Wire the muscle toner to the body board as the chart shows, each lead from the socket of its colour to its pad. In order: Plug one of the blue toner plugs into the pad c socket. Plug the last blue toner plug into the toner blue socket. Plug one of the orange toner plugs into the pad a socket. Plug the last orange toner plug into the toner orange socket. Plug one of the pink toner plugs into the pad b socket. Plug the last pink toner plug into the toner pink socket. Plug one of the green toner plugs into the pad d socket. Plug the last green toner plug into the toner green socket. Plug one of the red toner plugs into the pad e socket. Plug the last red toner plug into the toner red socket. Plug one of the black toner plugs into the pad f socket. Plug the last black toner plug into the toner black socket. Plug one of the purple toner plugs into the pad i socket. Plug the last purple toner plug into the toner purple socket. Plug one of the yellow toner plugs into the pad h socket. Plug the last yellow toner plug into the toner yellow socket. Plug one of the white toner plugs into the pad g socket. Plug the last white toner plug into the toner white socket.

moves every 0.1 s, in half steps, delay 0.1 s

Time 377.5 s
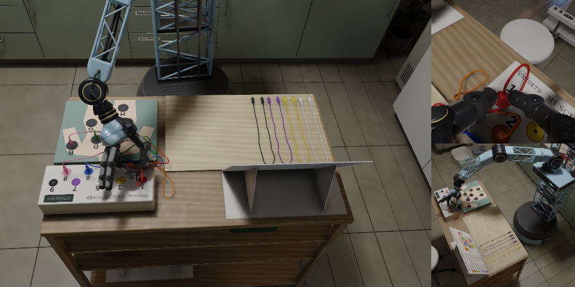C553 R454764420548569446429494430012t500481675i530623658m500516677r470623658e455645540

R523458541496502503500t500499500i500501499m500501500r500500499
R538462546494502503500t500502499i500499501m500497499r500499501e504418526
R555472552494502501500t500499501i500505496m500502501r500504496e502426526
R562482559494502501500t500501500i500504496m500499500
R571498563494502503500t500503499i500500499m500495498r500501499
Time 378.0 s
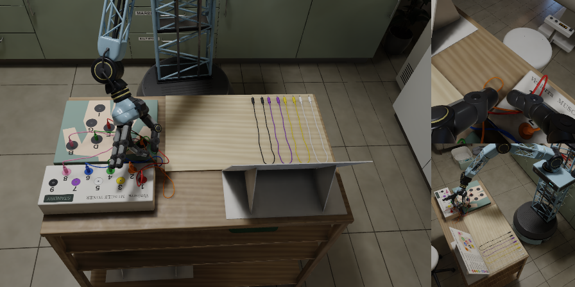C553 R465754434545566440428488432010t500481675i530623659m500515677r470621661e456620548

R578504566492502503500t500506498i500495504m500491497r500496503
R580510570492502501500t500499501i500503497m500502502r500503497
R578510570494502501500i500507494r500505496
R578512568496502503500i500510491m500507503r500511491
R580510568496502503500e563474504
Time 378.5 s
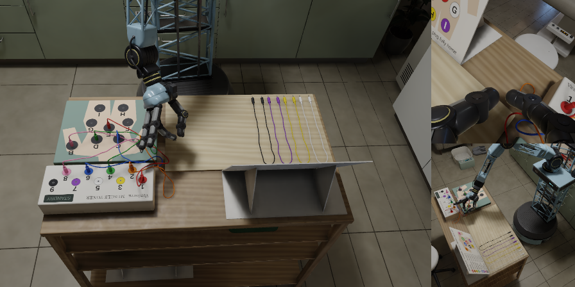C553 R487756453541563435426482435009t500482676i530622660m500515678r470621661e464610552

R580512568498504502500i500504497r500504496e571478503
R580510566500506502500i500504497e574482504
R580510568504506501500i500502498e576480508
R580508568506508501500e579478513
R580506566511512502500e582476517
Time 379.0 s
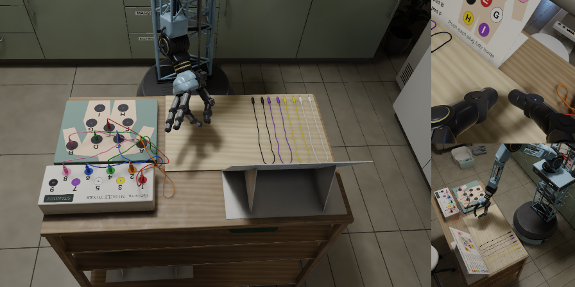C553 R507758469537564433423481439012t500481676i530625657m500517678r470624657e480605553

R580508566515514504500i500502498e587474522
R582508566519516503500e588472528
R582508566523518502500e587474534
R582506566525518502500e587472538
R581506564529520503500
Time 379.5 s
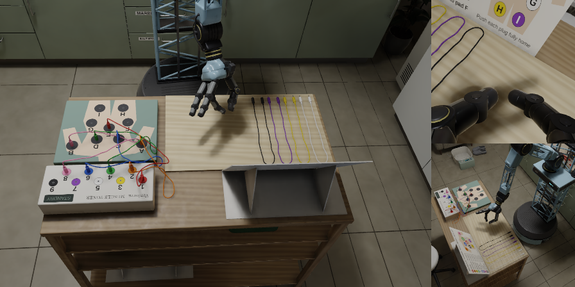C553 R528761487527575440415489448012t500481676i530623659m500517678r470625657e503598559

R579508562531522505500
R576506558531522505500
R572508553531522505500
R564512544531522505500
R557516539533520505500
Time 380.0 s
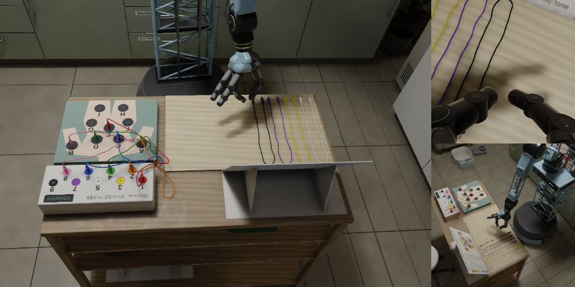C553 R548763504514590459406499465012t500481676i530623659m500517678r470625657e524593569

R550520534534520507500
R543524529532522507500
R541530526532522507500
R536536522532520507500e537544488
R532542519530518507500e529552479
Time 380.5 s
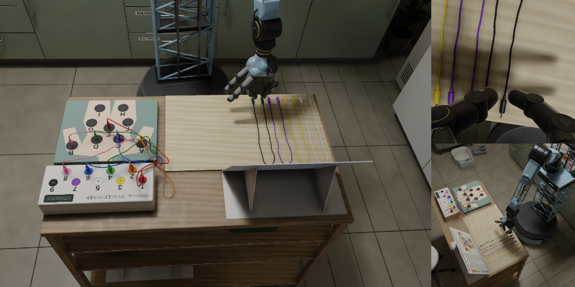C553 R561771514504599486401501485012t500481676i530623659m500517678r470625657e539598573

R527540516521512505500e523548480
R523536515512506502500
R514526512
R507516507502500500500
R503506504
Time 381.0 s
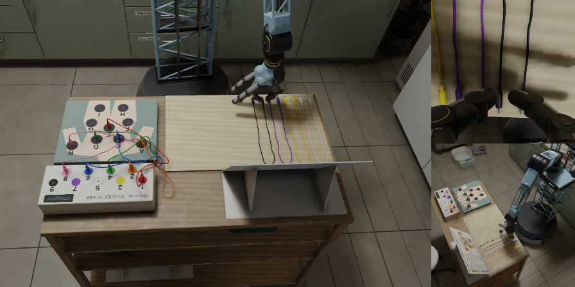C553 R567780518500600500400500493012t500481676i530623659m500517678r470625657e546609569

hold
hold
hold
R500508500t500504500i500502498m500496500
R500518502t500503499i500501499m500495498r500499501
R503528504t500501500i500502498m500498500r500501500
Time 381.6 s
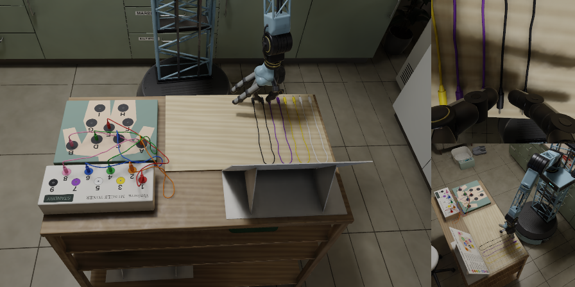C553 R567782518500600500400500493009t500483676i530623659m500515678r470625657e546611568

R503530504t500501499m500498499
R498526502t500504499i500501499m500495498r500497502
R495518505t500501500i500503497m500499500r500499501
R490508514t500502499i500502498m500496498r500499500
R490502524t500504499i500498501m500493498r500499501
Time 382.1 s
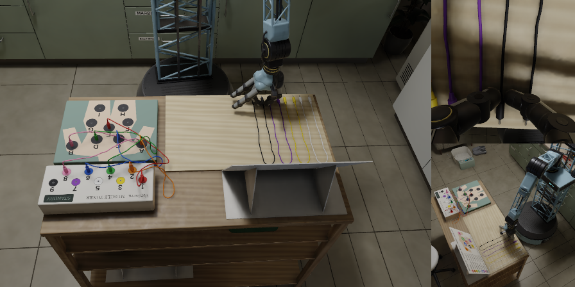C553 R567788519500600500400500493001t500486675i530621660m500510677r470621661e547615566

R491502532t500499501i500505496m500502501r500503497
R494502535t500498501i500505496
R496502537t500501500i500505495m500499500r500501499
R496502539t500502500i500498501m500496499r500497503
R498502539i500494505m500496499r500495504
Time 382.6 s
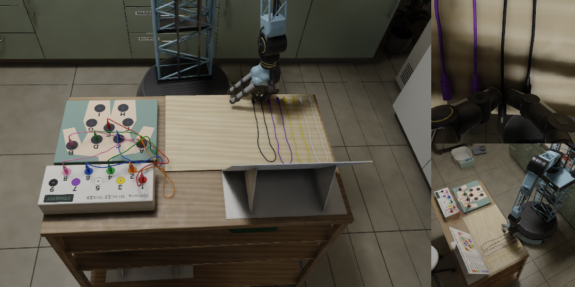C553 R565788527500600500400500494001t500486675i530623659m500511677r470622660e547612568

R498502535t500501500i500492506m500498499
R498502527i500493505r500498501
R499502518t500499500i500497502m500499500
Rt500499500i500503498
Rt500499500i500505496m500501500r500501499
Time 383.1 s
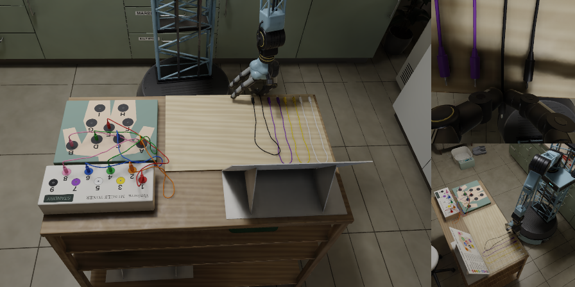C553 R565788535500600500400500493000t500488675i530614665m500510677r470617663e549610571

Ri500504497
Rt500498500m500502500r500501500
Rm500502500
Rt500495501m500504501
Rt500490501i500502499m500508500r500501499
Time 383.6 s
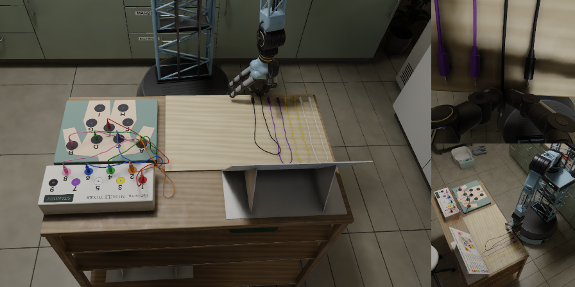C553 R565788535500600500400500493001t500487674i530619662m500511677r470619662e549610571

Rt500487502i500504497m500509501r500504497
Rt500487502i500504497m500509501r500505496
Rt500489502i500503497m500504501
Rt500490502r500504497
hold
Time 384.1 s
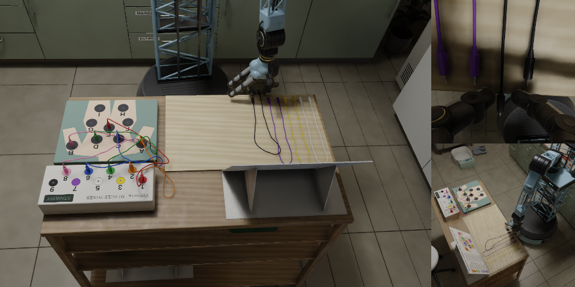C553 R565788535500600500400500493021t500477675i530622659m500521678r470622659e548610571

Rt500497501m500499500
Rt500503499i500502498m500495498r500499500
Rt500506499i500499501m500491497r500493506
Rt500508498i500495504m500489496r500492506
R498502502i500495504
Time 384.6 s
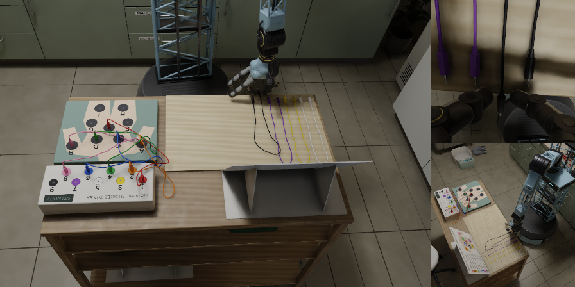C553 R565788535500600500400500493015t500477675i530619662m500515676r470620660e549610570

R497504509496500501500t500503499i500498502m500499499r500499501
R499504516490500500500t500498501i500505496m500507502r500505496
R498508527482500499500t500495502i500507494m500512504r500508494
R499512533477500498500t500494502i500505496r500507494
R499516531482500499500t500493503i500505496
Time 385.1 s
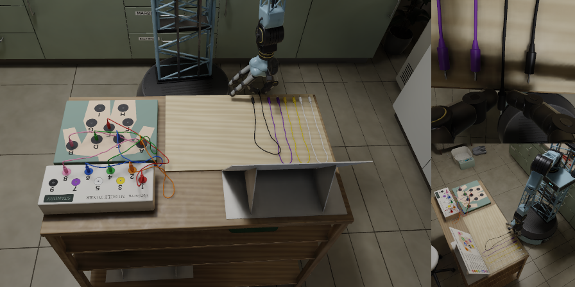C553 R565789538501600492400501494011t500481674i530619662m500516676r470620660e551609573

R501514516488500500500t500497501i500504496
R499512506
R498510500i500503497
Ri500503497
R500500500
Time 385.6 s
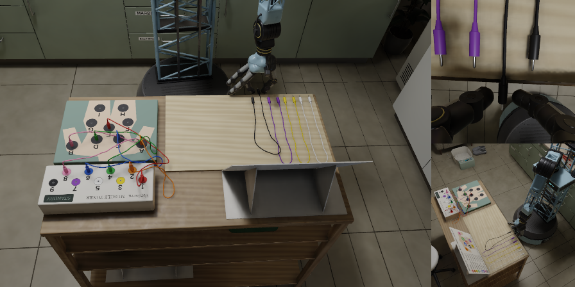C553 R565793542502599483400500494023t500476676i530621660m500522678r470625657e557611576

Rt500502500m500498500
R500500500t500505500i500504496m500495500
hold
Rt500505500m500495500
Rt500505500m500495500
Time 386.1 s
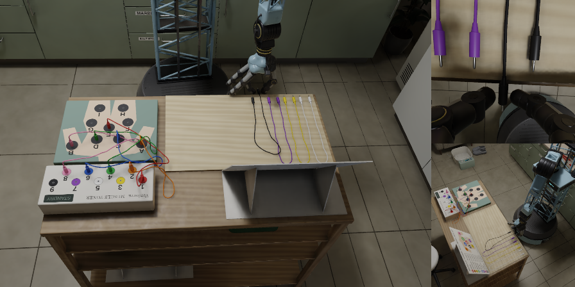C553 R565793542501599483400500494015t500479676i530620661m500518678r470625657e557611576

Rt500505500m500495500
Rt500505500m500495500
Rt500501499m500498499
Rt500503498i500503497m500494497r500498502
Rt500506497i500499500m500489495r500493506
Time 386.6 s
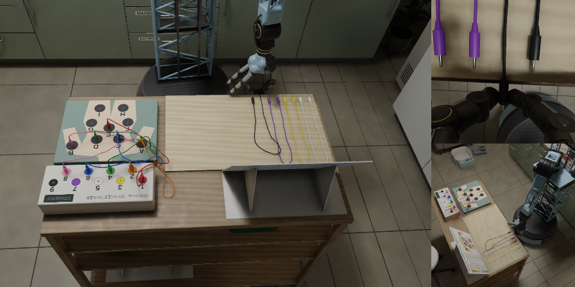C553 R565792542501599483400500494008t500483676i530620661m500515679r470625657e557611576

R500500502t500507497i500495504m500488495
R499502508496502501500i500494505r500492506
R499504518492504501500i500495503r500492506
R501508528488508502500i500496502r500492506
R502514534484510503500i500497502r500492505
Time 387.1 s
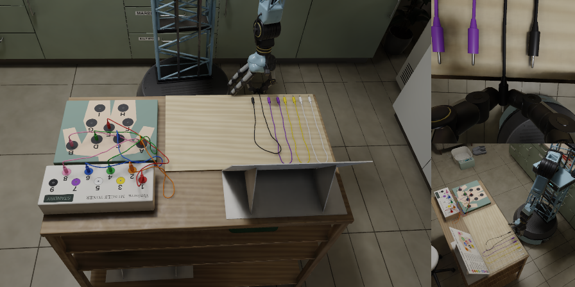C553 R565793544501598479400500496006t500484675i530611668m500513678r470615665e562612581

R501522530483510505500i500492505r500492505
R502530524481510505500i500492505r500492505e584548569
R501536518481510505500i500494503r500492505e585558571
R503536516481510505500i500497502r500492505
R502530514484510503500i500497501r500492504
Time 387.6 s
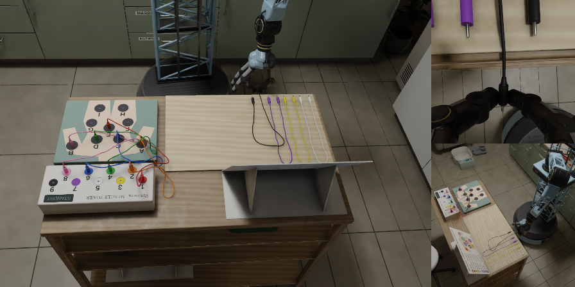C553 R565800550495594466400496505006t500484675i530602673m500513678r470604672e578621593

R502522510488506502500t500505498m500492497r500496502
R501512504t500502499i500499500m500497499r500502499
Rt500499500i500502499m500501500r500505497
hold
R498500500500502500500t500499500m500501500
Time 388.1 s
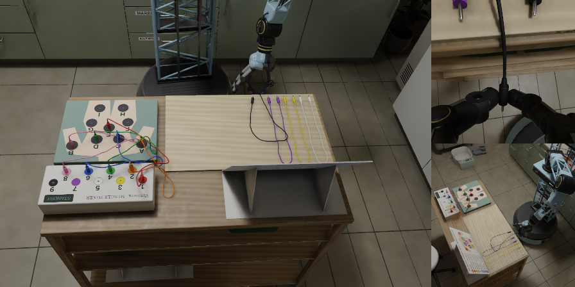C553 R565805552492590458401495509007t500483675i530600674m500514678r470600674e588629602

Rt500499500
Rt500497500m500503500
Rt500496500m500504500
Ri500508495m500505500r500508496
Rt500497500i500515490r500513492
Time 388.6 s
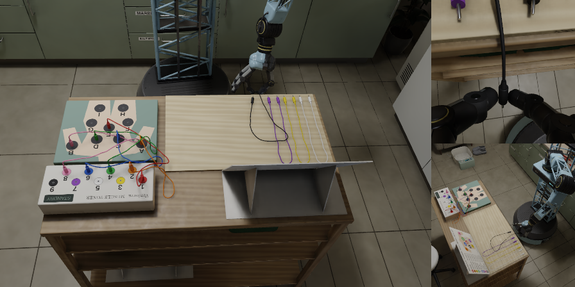C553 R565805552491590458401495510014t500480675i530602673m500517678r470602672e588630602

Ri500516489r500515490
Ri500515489r500514490
R500498498i500510492r500510492
R501494494r500507495
R500490488i500503497
